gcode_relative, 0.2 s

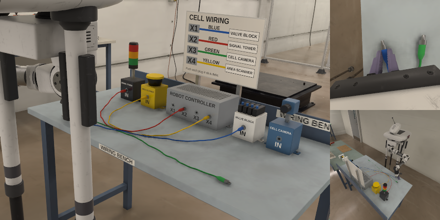R 570 406 15, -3 42 -91, 100 7 -1, 13. Base. Camera -467 -768 584, 80 50 -33, 55 -84 5

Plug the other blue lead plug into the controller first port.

G91 G1 X0.0 Y0.0 Z0.0 A0.0 B0.0 C0.0 S0.0
